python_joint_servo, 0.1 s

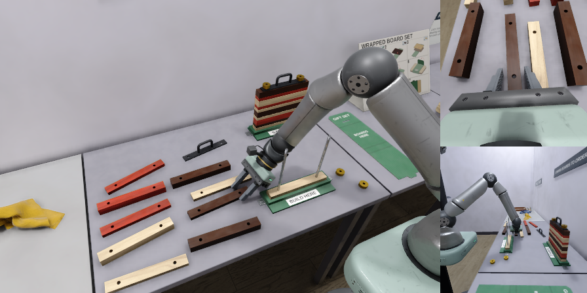R joints -33 46 -11 112 89 49 33, 461 344 24, -6 70 -71, 100 8 0, 46. Torso joints 509. Camera -69 631 777, 68 -28 -68, -39 -92 -1
arm.servo_j([-0.570, 0.803, -0.199, 1.952, 1.558, 0.857, 0.568])
arm.gripper.move(0.046)
torso.move(0.509)

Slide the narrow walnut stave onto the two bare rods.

arm.servo_j([-0.567, 0.817, -0.194, 1.948, 1.569, 0.853, 0.553])
